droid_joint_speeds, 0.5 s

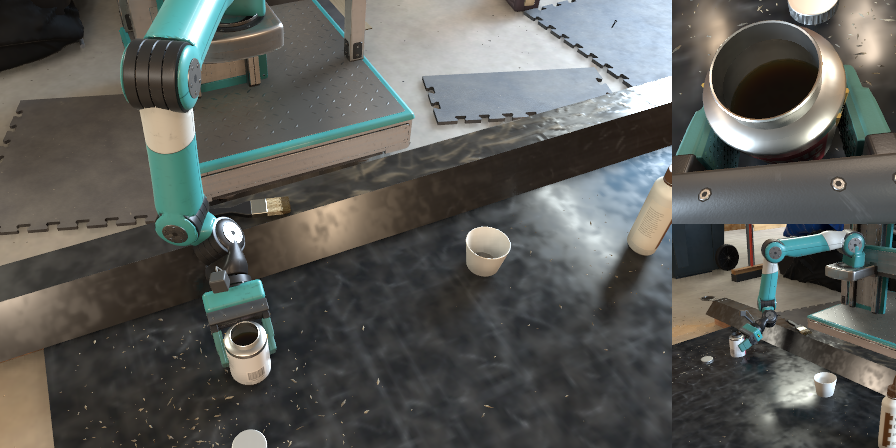R joints 30 86 93 -44 -55 131, 770 -258 131, 91 -7 -40, -7 -100 1, 64. Torso joints 105. Camera 1303 -333 957, -64 27 -72, 39 92 0

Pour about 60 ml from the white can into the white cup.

[-0.01, -0.20, 0.22, -0.02, -0.01, -0.02, 0.47, 0.000]
